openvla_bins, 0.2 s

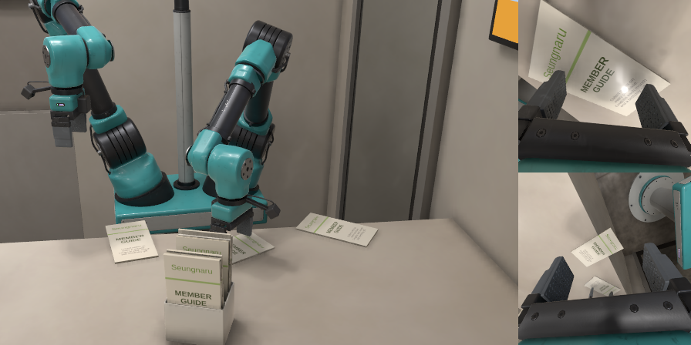R -443 -91 1412, -3 92 40, 4 -39 92, 94. L -63 155 1403, -2 91 41, -52 34 -78, 94. Camera 733, 2 -92 -39

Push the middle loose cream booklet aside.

127 126 128 127 130 128 255 122 136 129 128 129 128 255
